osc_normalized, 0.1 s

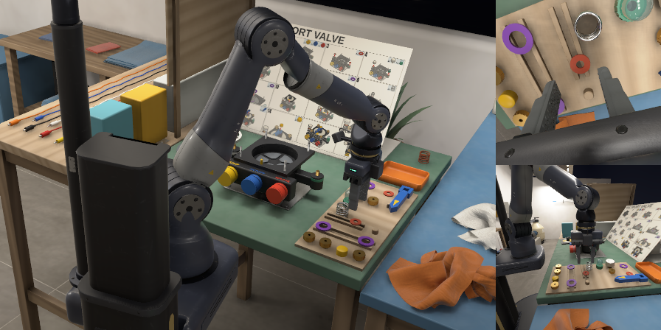R 354 -332 82, 0 0 -100, 97 -25 0, 44. Base. Camera -966 -470 870, 84 27 -48, 32 -95 4

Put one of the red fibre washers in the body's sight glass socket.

[0.001, -0.001, -0.017, 0.000, 0.000, 0.000, 0.20, 0.000, 0.000, 0.000]
